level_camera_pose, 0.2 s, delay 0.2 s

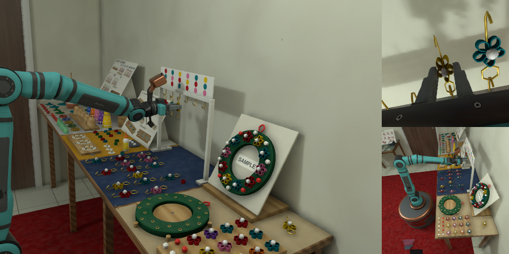R -48 306 1485, 84 -2 55, -55 -1 84, 26. Base. Camera 601, 2 26 96, 100 -6 0
R488577621584498555445499584026 B500500500

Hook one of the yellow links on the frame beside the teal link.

R488579622584498555445498584051
